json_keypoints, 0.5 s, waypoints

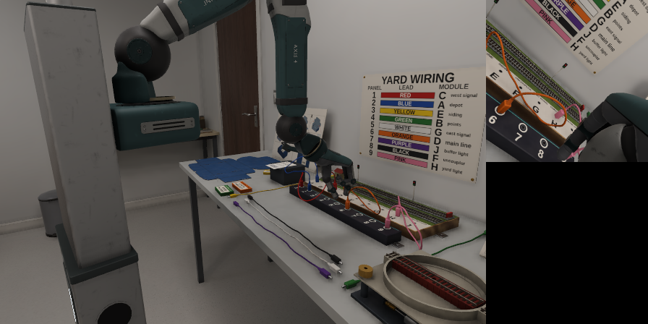R 490 -198 125, 12 -11 -99, 91 -38 15, 6, tips 15 32 125, 16 62 126, 6 43 74. Base. Camera -174 -684 417, 56 79 -24, 81 -59 -4
{"arm": {"points": [476.2, -184.7, 243.3, 478.2, -193.5, 122.9, 502.0, -203.3, 126.8], "thumb": [15.4, 31.7, 124.6], "index": [15.6, 62.1, 125.7], "middle": [6.0, 43.4, 73.9]}, "base": [0.0, 0.0, 0.000]}

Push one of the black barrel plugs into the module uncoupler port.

{"arm": {"points": [399.9, -219.8, 179.6, 380.0, -259.8, 67.4, 405.9, -265.6, 68.0], "thumb": [15.2, 31.3, 124.3], "index": [15.4, 61.5, 125.8], "middle": [5.8, 43.3, 73.3]}, "base": [-0.1, 0.0, -0.001]}
